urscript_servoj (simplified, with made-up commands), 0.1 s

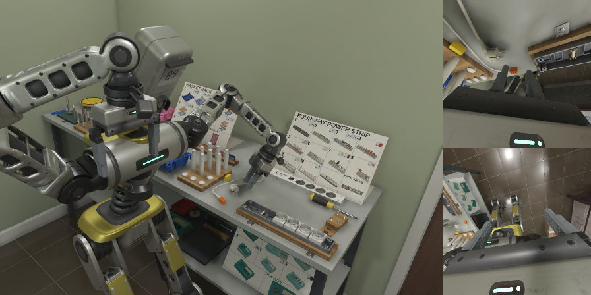R joints 164 40 -115 96 -33 112 -125, 282 -192 471, 0 0 -100, 0 -100 0, 110. L joints 60 112 -80 119 114 -84 53, 181 413 89, -28 -36 -89, 78 -63 1, 36. Torso joints 375. Base. Camera 775 -522 793, -55 70 -45, 77 64 5
right: servoj([2.8685, 0.6972, -2.0025, 1.6745, -0.5733, 1.9496, -2.1859])
right: rq_move(0)
left: servoj([1.0395, 1.9560, -1.3946, 2.0817, 1.9943, -1.4614, 0.9291])
left: rq_move(171)
set_torso([0.375])
set_base([0.000, 0.000, 0.0000])

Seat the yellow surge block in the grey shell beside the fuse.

left: servoj([1.0415, 2.0677, -1.4627, 2.1489, 1.8646, -1.5541, 0.5607])
